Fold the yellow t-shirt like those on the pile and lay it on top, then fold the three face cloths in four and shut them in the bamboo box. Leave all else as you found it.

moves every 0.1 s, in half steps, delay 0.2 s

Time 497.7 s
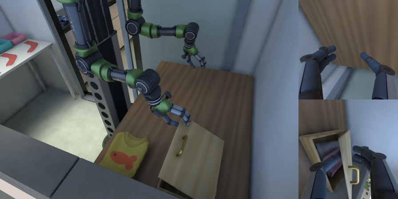C544 R522655370578554468550416479023t500479645i512519647m488520647e419613436 L563670495544587476445547569060t500539645i512462646m488462647e469613530

R476558509
R480554508497500495500
R483550507
R485546508
R487540506
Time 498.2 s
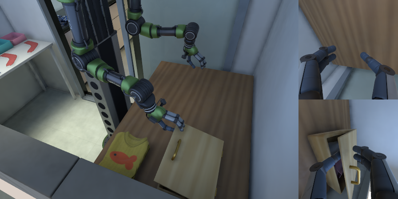C544 R518666371580551467547414481023t500479645i512519647m488520647e415612439 L563670495544587476445547569060t500539645i512462646m488462647e469613530

R490536505
R492532504
R493528502
R496524501
R497522501
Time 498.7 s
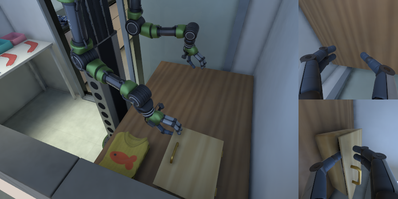C544 R516672372580550467546414481023t500479645i512519647m488520647e414612440 L563670495544587476445547569060t500539645i512462646m488462647e469613530

R497518501
R497516501
R497514501
R500510500t500501500
R500506500
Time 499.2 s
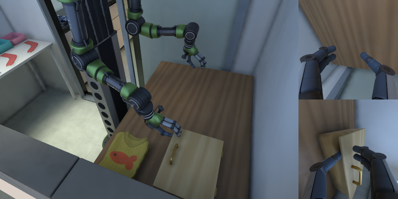C544 R516676372580550467547414481023t500479645i512519647m488520647e414612440 L563670495544587476445547569060t500539645i512462646m488462647e469613530

R500504500
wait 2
R492504506i500501500
R484504509t500500501
R477504513501500503500t500499500
R474504514t500498500i500501500m500501500
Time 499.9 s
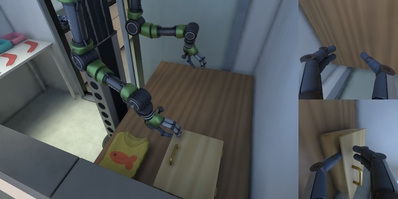C544 R515677373580550467547414481023t500480646i512520647m488520647e414612440 L563670495544587476445547569060t500539645i512462646m488462647e469613530

R476504515501500503500
R478504516501500503500
R480502514501500503500
R483500513501500504500t500497500i500503500m500503500
R487496514504500508500
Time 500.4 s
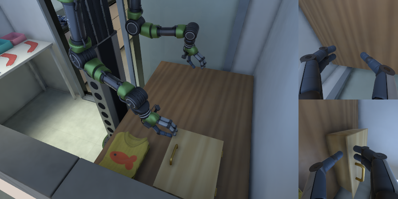C544 R511677375579552467548415480025t500478646i512521647m488521647e411611443 L563670495544586476445547569060t500539645i512462646m488462647e469613530

R489490513505502510500t500497500i500504500m500503500
R492482516506502513500t500496500i500504500m500504500
R494472517506502515500
R497464520508502515500t500496500i500504500m500505500
R501458523508502515500t500497500
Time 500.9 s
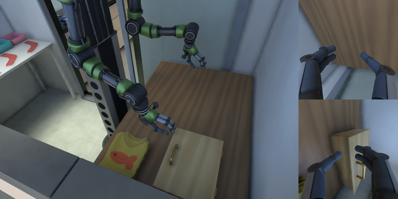C544 R509675378575558468553418477035t500473646i512526647m488525647e409610443 L563670495544586476445547569060t500539645i512462646m488462647e469613530

R502454524508502515500t500495500i500505500m500505500
R504454527507502517500t500497500m500503500
R504456527505502516500t500495500i500505500m500505500
R506460527506502515500t500497500m500503500
R506466527504502512500t500494500i500505500m500506500
